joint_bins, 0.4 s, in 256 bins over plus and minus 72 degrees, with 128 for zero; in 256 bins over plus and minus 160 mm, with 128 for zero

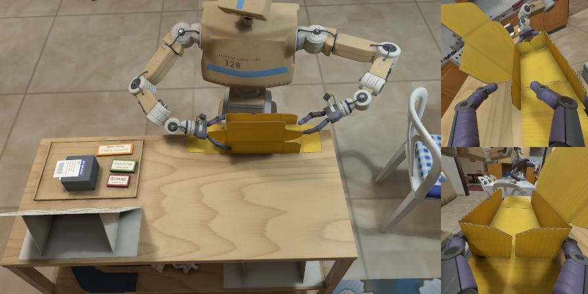R joints 58 39 -52 92 -55 33 134, 404 -54 884, -10 97 -24, 99 10 0, 126, tips 0 -83 140, 0 80 141. L joints 81 79 -72 112 -34 35 137, 420 240 967, 29 -88 -38, -91 -13 -40, 58, tips 0 36 146, 0 -38 147. Torso joints 369. Base. Camera 1399 57 2163, -58 -9 -81, -10 99 -4

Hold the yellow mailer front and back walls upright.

128 128 128 128 128 128 128 255 128 128 128 128 128 128 109 115 122 95 139 155 137 111 128 128 128 128 128 128 128 128 128 128
